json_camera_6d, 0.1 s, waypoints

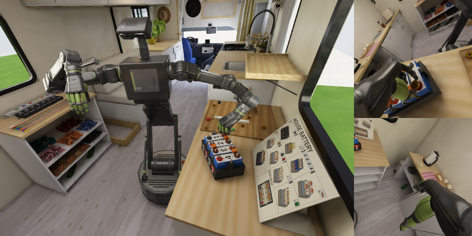R -423 -61 754, 6 83 56, 32 51 -79, 96, tips 15 -12 123, 21 106 124, 4 106 125, -13 107 122, -28 104 102. L 269 81 904, 6 83 55, 98 -14 10, 10, tips 4 -29 124, 26 -64 126, 7 -44 69, -10 -42 62, -21 -40 56. Base. Camera 726, -7 -83 -56
{"right": {"position": [-0.423, -0.061, 0.754], "rotation": [0.944, -0.226, 0.239, 0.324, 0.513, -0.795], "gripper": 0.096, "thumb": [0.015, -0.012, 0.123], "index": [0.021, 0.106, 0.124], "middle": [0.004, 0.106, 0.125], "ring": [-0.013, 0.107, 0.122], "little": [-0.028, 0.104, 0.102]}, "left": {"position": [0.269, 0.081, 0.904], "rotation": [-0.166, -0.539, 0.826, 0.984, -0.143, 0.105], "gripper": 0.010, "thumb": [0.004, -0.029, 0.124], "index": [0.026, -0.064, 0.126], "middle": [0.007, -0.044, 0.069], "ring": [-0.010, -0.042, 0.062], "little": [-0.021, -0.040, 0.056]}, "base": [0.000, 0.000, 0.000]}

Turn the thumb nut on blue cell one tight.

{"right": {"position": [-0.422, -0.061, 0.754], "rotation": [0.944, -0.228, 0.238, 0.324, 0.513, -0.795], "gripper": 0.096, "thumb": [0.015, -0.012, 0.123], "index": [0.021, 0.106, 0.124], "middle": [0.004, 0.106, 0.125], "ring": [-0.013, 0.107, 0.122], "little": [-0.028, 0.104, 0.102]}, "left": {"position": [0.269, 0.080, 0.904], "rotation": [-0.160, -0.536, 0.829, 0.986, -0.135, 0.103], "gripper": 0.016, "thumb": [0.015, -0.024, 0.124], "index": [0.016, -0.067, 0.126], "middle": [0.007, -0.044, 0.068], "ring": [-0.010, -0.042, 0.062], "little": [-0.021, -0.040, 0.055]}, "base": [0.000, 0.000, 0.000]}
